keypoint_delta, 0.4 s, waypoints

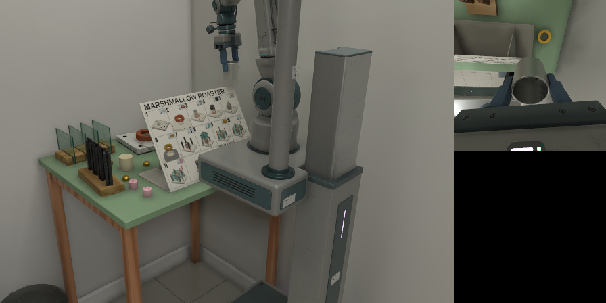R 17 276 1559, 12 99 -9, 60 0 80, 56. Base. Camera 617, 1 37 93, 100 -2 0

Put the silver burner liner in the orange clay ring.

R353529531505499509493499493
